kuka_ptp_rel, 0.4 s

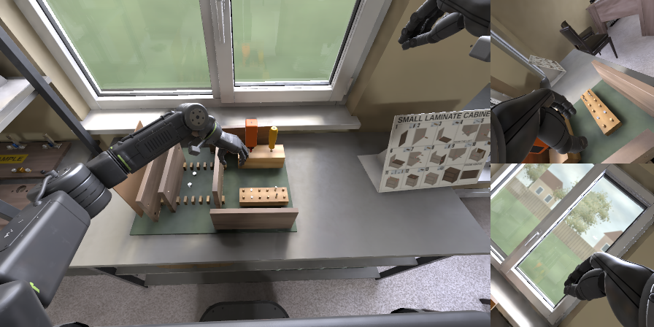R joints 72 82 -37 131 65 -63 44, 482 -279 1319, 56 10 -82, 81 14 57, 0, tips 12 37 105, 17 45 105, 3 41 105, -11 42 102, -24 44 92. L joints 60 24 -67 75 89 -67 -50, 540 24 941, 0 0 -100, 1 100 0, 40, tips 13 -13 104, 18 -65 105, 4 -66 106, -11 -67 102, -23 -68 92. Torso joints 800. Base. Head -2 52. Camera 129 -2 1463, 61 -2 -79, -4 -100 0

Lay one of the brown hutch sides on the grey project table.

R: PTP_REL {A1 -0.05, A2 0.11, A3 -0.01, A4 -0.03, A5 0.06, A6 0.14, A7 -0.04}
L: PTP_REL {A1 0.02, A2 -0.05, A3 -0.02, A4 -0.02, A5 -0.03, A6 0.00, A7 0.03}
L: GRIP(39.9)
SET_base({forward 7.3, left 75.3, turn_left 0.01})
